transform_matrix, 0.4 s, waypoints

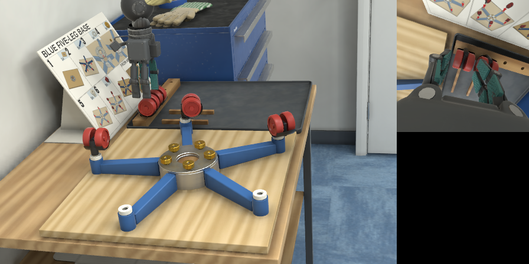R 912 -396 116, 5 1 -100, -9 -100 -1, 59. Base. Camera 481 1058 657, 18 -89 -42, -98 -15 -10
matrix: 0.995 -0.093 0.046 0.912 -0.094 -0.996 0.009 -0.396 0.045 -0.013 -0.999 0.116; gripper: 0.059
base: 0.000 0.000 0.000

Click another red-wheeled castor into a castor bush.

matrix: 0.994 -0.101 0.047 0.912 -0.101 -0.995 0.004 -0.394 0.046 -0.008 -0.999 0.116
